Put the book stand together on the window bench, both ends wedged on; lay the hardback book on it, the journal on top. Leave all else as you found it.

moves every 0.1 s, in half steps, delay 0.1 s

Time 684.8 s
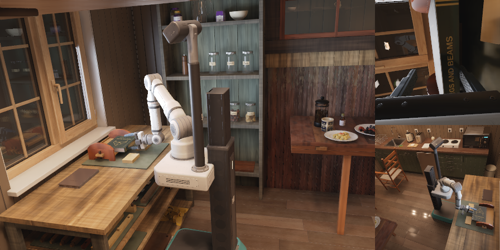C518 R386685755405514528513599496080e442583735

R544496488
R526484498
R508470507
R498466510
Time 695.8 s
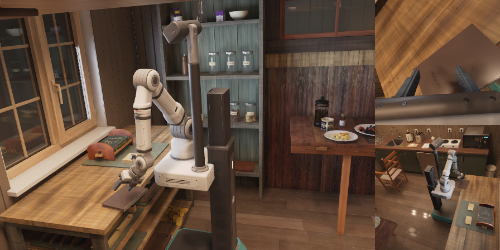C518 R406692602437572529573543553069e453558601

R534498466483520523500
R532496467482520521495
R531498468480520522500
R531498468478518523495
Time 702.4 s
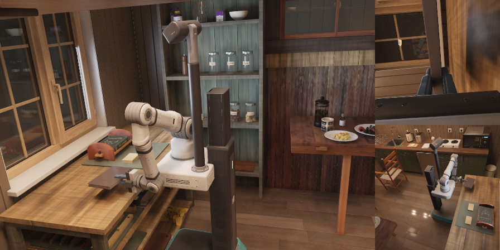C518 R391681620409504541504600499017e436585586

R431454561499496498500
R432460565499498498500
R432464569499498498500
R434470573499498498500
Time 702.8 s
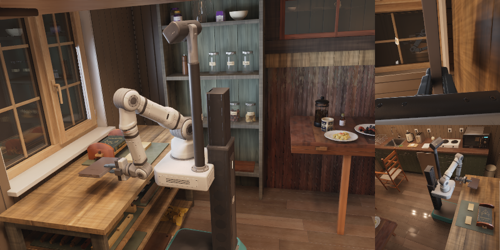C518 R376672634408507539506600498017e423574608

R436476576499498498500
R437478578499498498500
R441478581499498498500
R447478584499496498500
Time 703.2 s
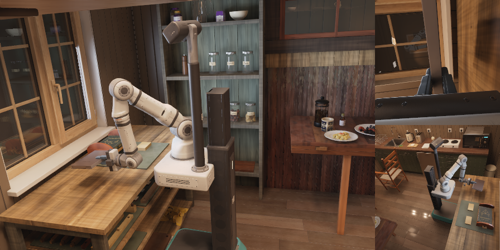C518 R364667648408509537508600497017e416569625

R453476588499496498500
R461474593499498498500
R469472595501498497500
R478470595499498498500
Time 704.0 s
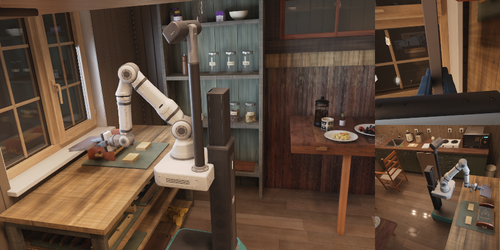C518 R350656688406514532514599496017e422556667

R524464593499498498500
R530468592499498498500
R537482589499498498500
R545500585499500498500
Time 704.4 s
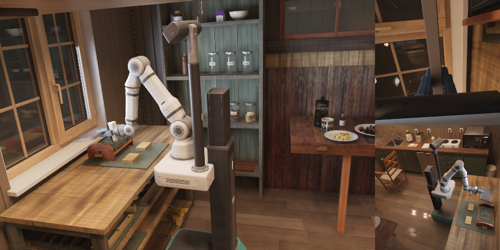C518 R354649709406517530516599495017e434550680

R551530572499500498500
R551552559499498498500
R541554544499498498500
R530540532
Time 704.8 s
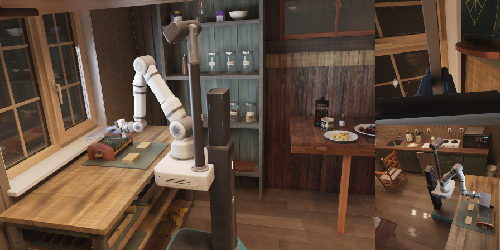C518 R365655725406519528519598494017e438553695

R517520516
R506506503500500500500
hold
hold
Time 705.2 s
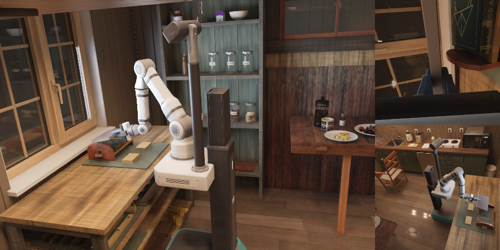C518 R369661730406521528520598494017e437557702

R512498532
R523500565
R534502591501500502500
R535508597
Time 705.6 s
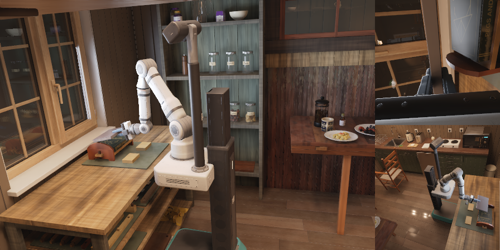C518 R371661736406521527520598494017e440558706

R531520590504502507500
R521534575505502513500
R507548544505500518500
R498554517505500518500
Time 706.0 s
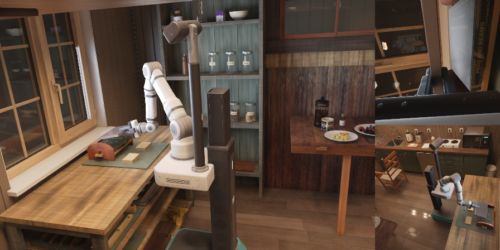C518 R378667756405514528514599496017e443570724

R496548502504502512500
R497538499503500505500
R499532498
R500528500498500501526
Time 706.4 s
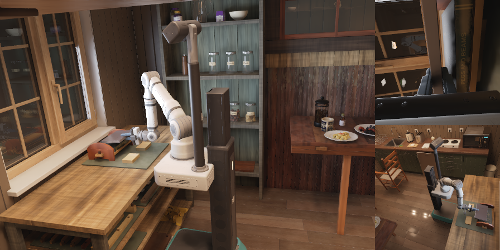C518 R377677757404507528507600499017e439581731

R500516500
R502504499
hold
hold
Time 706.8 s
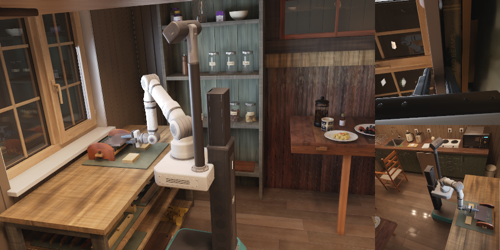C518 R377680757404507528507600498035e438583732

hold
R504500498
R512502496
R523502492
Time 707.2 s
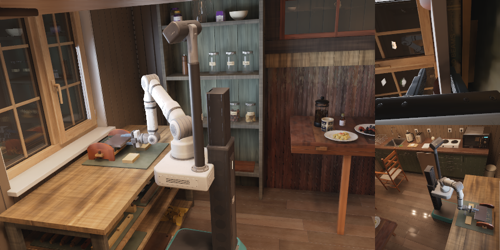C518 R377681757404507528507600498043e439584733

R536500488
R544500486
R545500487
R538498491
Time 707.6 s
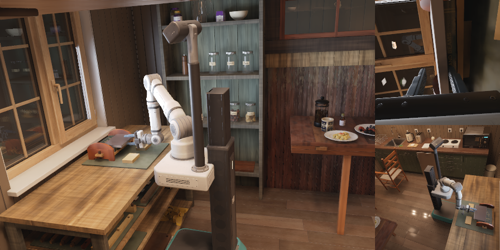C518 R384681755404507528507600498043e442583735

R522486500
R508476507
R501474511
R498478510
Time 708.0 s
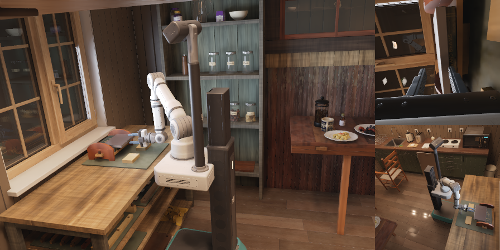C518 R390678755404507528507600498043e448580735

R485486510
R473494509
R464500512
R459500512
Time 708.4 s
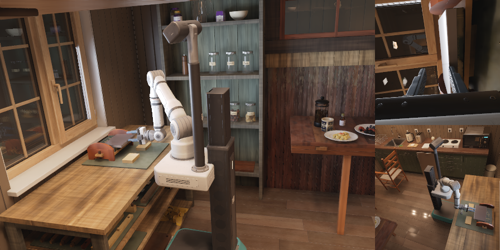C518 R387675757404507528507600498043e447578733

R455500513
R453500513
R456502514
R461500511
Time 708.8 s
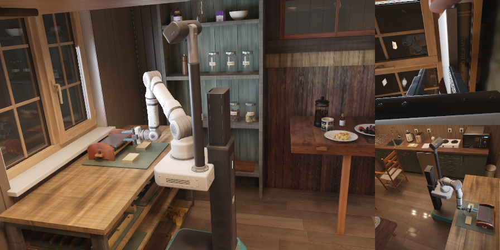C518 R376675760404507528507600498043e440579730

R475500509
hold
hold
hold
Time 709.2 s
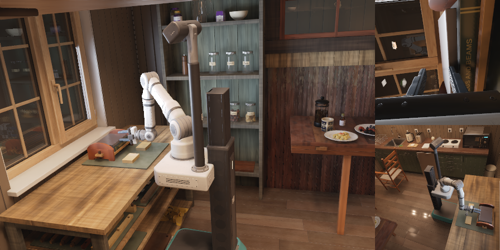C518 R372675761404507528507600498043e438579729

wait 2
R527492491
R554484483499500498514
R566468479494496492500
R561454479489494483534
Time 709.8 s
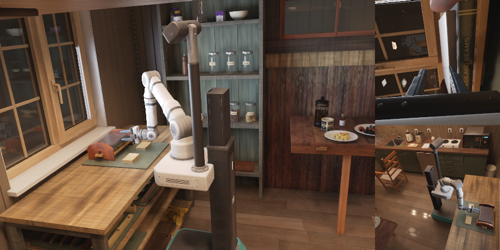C518 R378674760404508528507600498043e442577730

R553442481487494475500
R545434483486494469540
R543430487489498465532
R544432488495502464535
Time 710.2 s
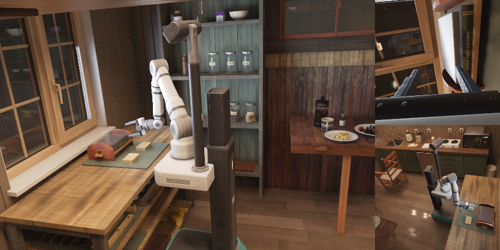C518 R391660755407530522528595488079e460552711

R539442489499504469500
R529456494501504477500
R514476497502502487500
R504492500500500496500
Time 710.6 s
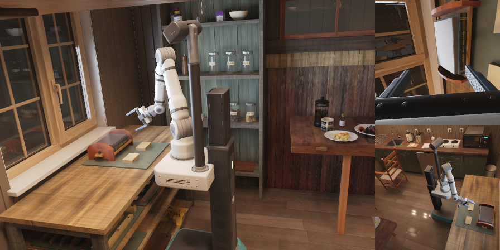C518 R398649754415547524545588487110e468542695

hold
hold
hold
hold
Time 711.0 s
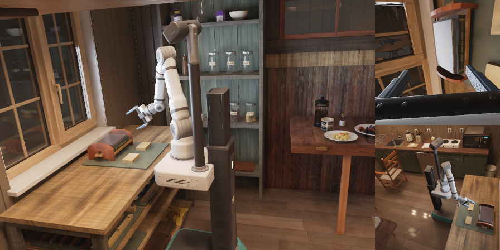C518 R398648754416549524547587486110e469541693

hold
hold
hold
hold
